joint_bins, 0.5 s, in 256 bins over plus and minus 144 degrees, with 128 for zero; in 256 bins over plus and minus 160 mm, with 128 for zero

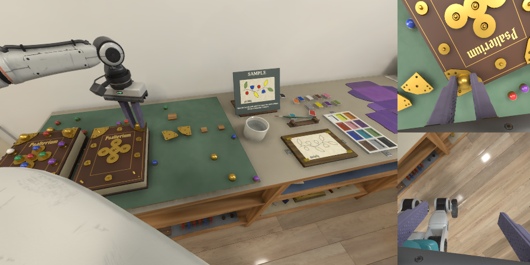R joints 152 67 -116 118 -55 107 -119, 311 -309 295, 0 0 -100, -17 -98 0, 128. L joints 113 77 -116 102 95 -86 -137, 415 441 85, 0 0 -100, -34 94 0, 24. Torso joints 331. Base. Head 27 46. Camera 142 37 481, 62 32 -72, 46 -89 0

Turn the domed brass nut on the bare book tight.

128 128 128 128 128 128 128 255 128 128 128 128 128 128 122 27 128 128 128 128 128 128
